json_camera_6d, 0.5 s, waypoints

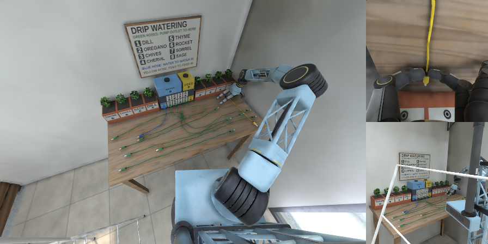R 438 -223 1158, -14 45 88, -91 30 -30, 5, tips 0 -17 157, 30 125 157, 0 12 160, -30 125 157. Base. Head -2 54. Camera 1606, 0 -59 -81
{"arm": {"position": [0.438, -0.223, 1.158], "rotation": [0.398, 0.839, -0.371, -0.907, 0.297, -0.299], "gripper": 0.005, "thumb": [0.000, -0.017, 0.157], "index": [0.030, 0.125, 0.157], "middle": [0.000, 0.012, 0.160], "ring": [-0.030, 0.125, 0.157]}, "base": [0.000, 0.000, 0.000], "head": [-0.028, 0.938]}

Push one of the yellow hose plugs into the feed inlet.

{"arm": {"position": [0.437, -0.220, 1.161], "rotation": [0.395, 0.840, -0.372, -0.907, 0.292, -0.304], "gripper": 0.000, "thumb": [0.000, -0.009, 0.153], "index": [0.030, 0.115, 0.165], "middle": [0.000, -0.002, 0.152], "ring": [-0.030, 0.115, 0.165]}, "base": [0.000, 0.000, 0.000], "head": [-0.028, 0.938]}
